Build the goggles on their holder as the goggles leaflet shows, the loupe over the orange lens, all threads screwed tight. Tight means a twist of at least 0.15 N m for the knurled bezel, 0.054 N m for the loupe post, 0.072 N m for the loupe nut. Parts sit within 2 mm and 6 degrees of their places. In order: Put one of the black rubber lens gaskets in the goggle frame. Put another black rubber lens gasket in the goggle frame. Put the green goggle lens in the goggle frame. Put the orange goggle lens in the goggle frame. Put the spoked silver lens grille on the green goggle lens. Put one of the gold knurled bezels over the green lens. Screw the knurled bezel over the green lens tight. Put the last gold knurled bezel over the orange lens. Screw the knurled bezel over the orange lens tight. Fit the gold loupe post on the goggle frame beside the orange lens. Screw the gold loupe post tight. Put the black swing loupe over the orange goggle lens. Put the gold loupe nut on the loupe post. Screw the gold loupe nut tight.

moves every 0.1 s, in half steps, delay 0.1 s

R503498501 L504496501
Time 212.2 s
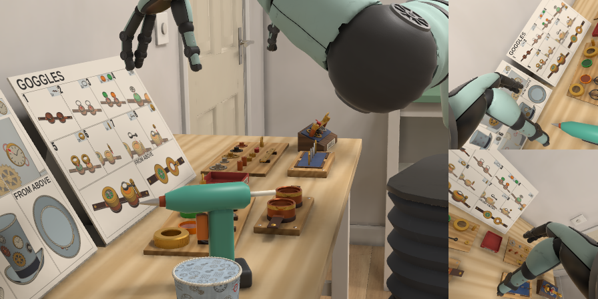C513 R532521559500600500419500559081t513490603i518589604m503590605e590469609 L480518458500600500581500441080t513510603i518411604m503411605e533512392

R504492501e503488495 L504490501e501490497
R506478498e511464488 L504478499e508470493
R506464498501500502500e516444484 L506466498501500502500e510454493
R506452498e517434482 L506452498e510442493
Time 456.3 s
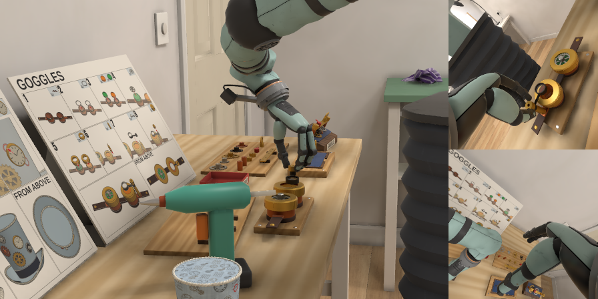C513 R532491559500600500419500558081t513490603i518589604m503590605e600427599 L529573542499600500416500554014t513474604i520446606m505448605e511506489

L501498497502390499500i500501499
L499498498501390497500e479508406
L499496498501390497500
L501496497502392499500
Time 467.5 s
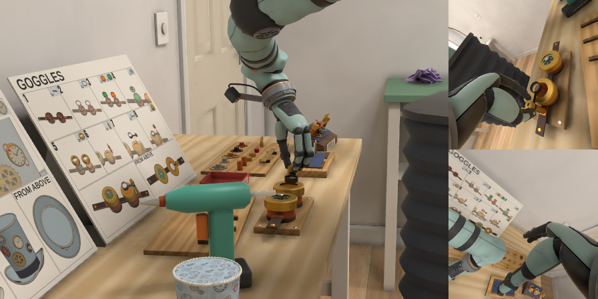C513 R532491559500600500419500558081t513490603i518589604m503590605e600427599 L529573542500600500437500578012t513473604i520446605m505450605e513502496

L501496497502410499500i500502500e469504441
L501498497500410500500
L501498497500410500500
L501496497502410499500t500501500
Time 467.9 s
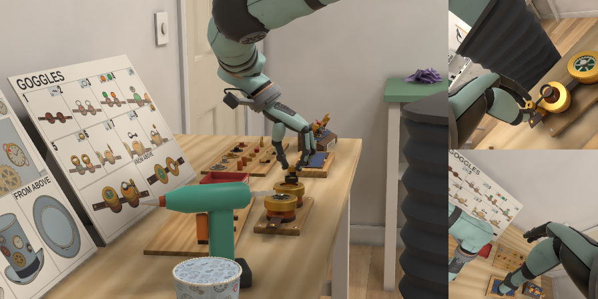C513 R532491559500600500419500558081t513490603i518589604m503590605e600427599 L529573542499600499401499511011t513473604i520448605m505449605e505503478

L501496497501434497500i500504500m501504500
hold
L502498499502496499500i500505500m500504500
L503498501502502499500t500499500i500501500m499500500
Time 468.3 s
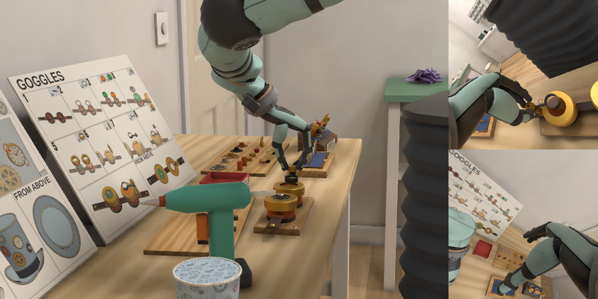C513 R532491559500600500419500558081t513490603i518589604m503590605e600427599 L529573541500600500403500474010t513474604i520450605m506452605e504504471

L502498499500526500500t500494499i499501499m499501499
L502498499500562500500t501491498i499502499m500502499
L502498499500582500500t501494498
L504498501501586502500t500494499m500503499
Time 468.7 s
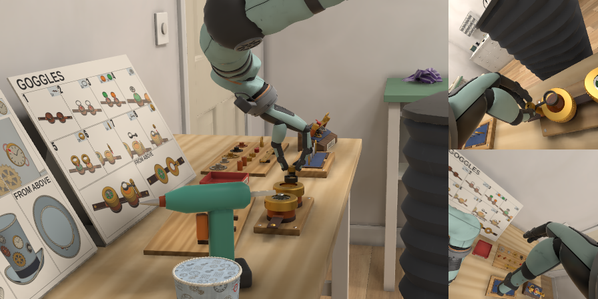C513 R532491559500600500419500558081t513490603i518589604m503590605e600427599 L528573542501600500400501497008t513473604i520450605m505452605e505504476

L504498501501588502500t500494498i499504498e527488573
L504498499499588503500t500493498i499505498m500503498
L504498499499588503500t500491497m500503498
L502496499500588500500
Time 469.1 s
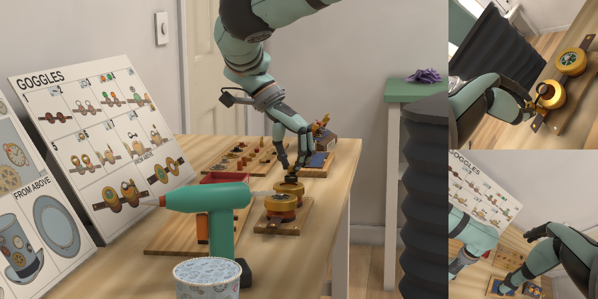C513 R532491559500600500419500558081t513490603i518589604m503590605e600427599 L529573542500600500424500566007t514472604i520450605m505453604e512502494

L502498499500588500500i499506499m500504499
L502498499499588503500
L503496497499566503500t500496499i500503499m500502499
L504496499501530502500t500501500i500500499m500500499
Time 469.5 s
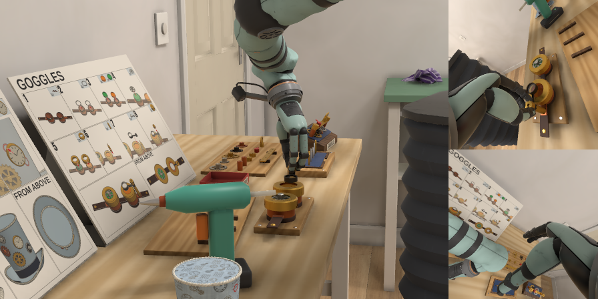C513 R532491559500600500419500558081t513490603i518589604m503590605e600427599 L529573542501600500474500596007t514472604i520450606m505453605e516502500

L502496499501480502500t500501500i500499499m500499499
L499498498500428500500t500502500i499498500m500498500
L499498498500400500500m500498500
L499498498500392500500i500499500
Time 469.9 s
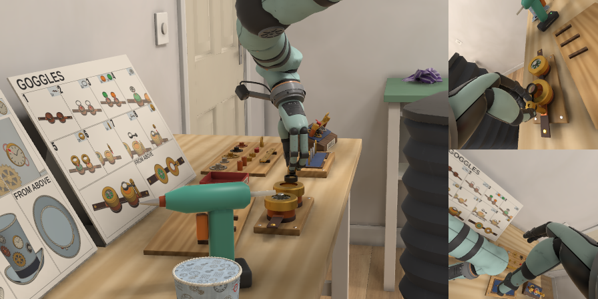C513 R532491559500600500419500558081t513490603i518589604m503590605e600427599 L529573542500600500453500588011t514474604i520448605m505451604e514502497

L499496498502390499500e464504438
L501496497502390499500
L501496497502390499500t500499500
L501498497501390497500
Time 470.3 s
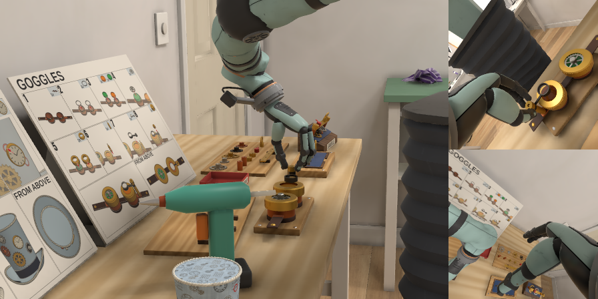C513 R532491559500600500419500558081t513490603i518589604m503590605e600427599 L529573542499600500406499534012t514474604i520448605m505450604e508503486

L501498497501392497500e476502409
L501498497502390499500
L499498498500392500500
L501496497502396499500
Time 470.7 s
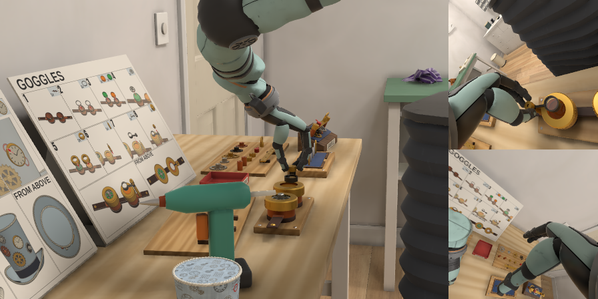C513 R532491559500600500419500558081t513490603i518589604m503590605e600427599 L528574542499600499417499444012t514474604i520448605m505450604e502502463

L506496498502402499500e495494451
L508496498504408499500e517542447
L506494500504416499500e532570448
L503494501504446501500
